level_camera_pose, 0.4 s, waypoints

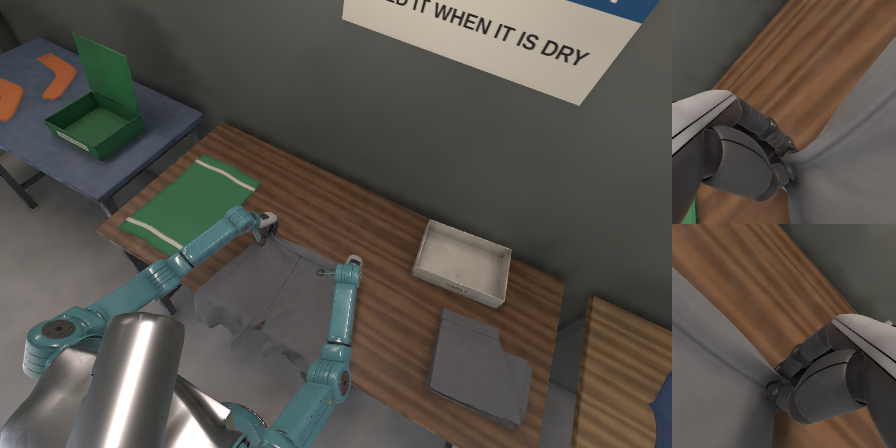R 153 1124 576, 0 100 0, 42 0 91, 0, tips 18 48 121, 21 56 126, 6 52 124. L -136 1125 730, 0 100 0, -56 0 -83, 0, tips 14 -49 121, 23 -58 125, 4 -56 124. Base. Camera 1166, 8 81 57, 100 -10 0
R538781394500600500542500591000t500500500i500500500m500500500 L466781432500600500444500417000t500500500i500500500m500500500 B500500500

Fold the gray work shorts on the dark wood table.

Rt503528483i498473486m500490494 Lt507474484i497524487m500509495 B610499500
